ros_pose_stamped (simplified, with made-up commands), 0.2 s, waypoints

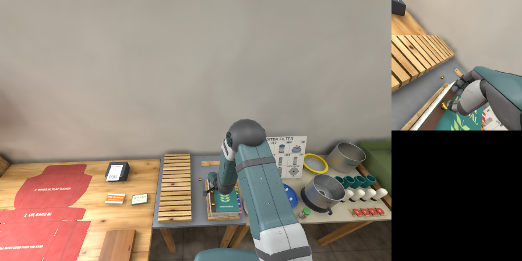R 501 166 135, 0 0 -100, 95 32 0, 24, tips 15 27 124, 21 66 126, 4 66 125. Base. Camera 16 184 1029, 71 11 -70, 15 -99 0
pose: {position: {x: 0.5012, y: 0.1658, z: 0.1355}, orientation: {x: -0.584, y: -0.812, z: 0.001, w: 0.002}}
gripper: {position: 0.0238}
thumb: {thumb_x: 0.0149, thumb_y: 0.0275, thumb_z: 0.1239}
index: {index_x: 0.0211, index_y: 0.0661, index_z: 0.1257}
middle: {middle_x: 0.0038, middle_y: 0.0665, middle_z: 0.1251}
base: {forward: 0.0000, left: 0.0000, turn_left: 0.000}

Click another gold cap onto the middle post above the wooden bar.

pose: {position: {x: 0.5001, y: 0.1654, z: 0.1326}, orientation: {x: -0.584, y: -0.812, z: 0.002, w: 0.003}}
gripper: {position: 0.0241}
thumb: {thumb_x: 0.0152, thumb_y: 0.0271, thumb_z: 0.1244}
index: {index_x: 0.0211, index_y: 0.0663, index_z: 0.1252}
middle: {middle_x: 0.0036, middle_y: 0.0662, middle_z: 0.1250}
base: {forward: 0.0002, left: 0.0000, turn_left: 0.000}
